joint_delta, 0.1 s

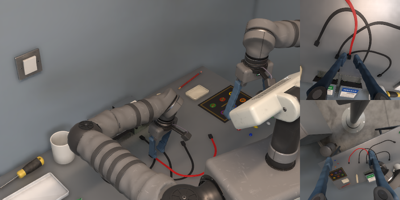R joints 114 40 -73 127 -102 130 -133, 313 -132 344, 0 0 -100, 0 100 0, 124. L joints 88 22 -99 99 -134 99 -111, 534 55 46, 17 6 -98, -34 94 0, 24. Camera -537 614 1249, 70 -35 -63, -44 -90 1

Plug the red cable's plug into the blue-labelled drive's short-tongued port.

L484497494480492484503495
